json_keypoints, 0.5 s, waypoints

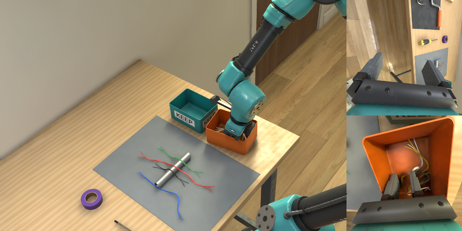R 620 -113 836, 25 -9 -96, -35 -94 0, 26. L 546 383 967, 65 8 -76, 60 -67 44, 94. Camera 502 836 1879, 22 -68 -70, -97 -20 -11
{"right": {"points": [589.7, -102.0, 951.3, 628.3, -91.6, 835.8, 612.2, -135.1, 835.8]}, "left": {"points": [468.3, 373.4, 1057.7, 580.3, 344.6, 992.2, 512.1, 420.6, 941.5]}}

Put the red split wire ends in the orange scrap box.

{"right": {"points": [602.2, -82.0, 1019.1, 644.5, -73.6, 904.8, 627.9, -116.8, 904.7]}, "left": {"points": [468.1, 373.5, 1057.7, 580.1, 344.7, 992.3, 511.9, 420.7, 941.6]}}
